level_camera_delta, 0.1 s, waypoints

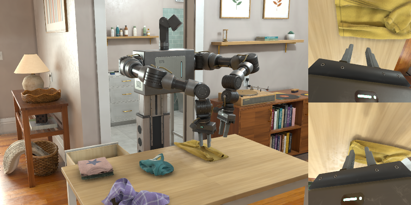R 252 552 1572, 10 99 13, -84 1 54, 31. L 369 538 1695, -16 99 -5, -30 0 95, 38. Base. Camera 1445, 0 21 98, 100 1 0

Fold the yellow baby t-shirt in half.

R502505501501512499499 L500507486499496501500 B500500500
